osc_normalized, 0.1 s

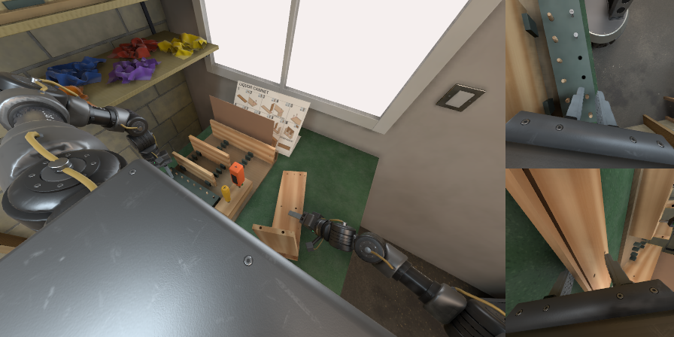R 416 21 39, 16 73 -66, -21 68 70, 54. L 234 606 83, -11 -29 -95, -94 35 0, 22. Base. Head 34 55. Camera 110 40 761, 47 32 -82, 56 -83 0

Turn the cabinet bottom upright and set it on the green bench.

[0.009, -0.024, -0.008, -0.056, -0.012, -0.001, 0.02, 0.000, 0.000, 0.000, 0.000, 0.000, 0.000, 0.60, 0.000, 0.000, 0.000, 0.000, 0.000]
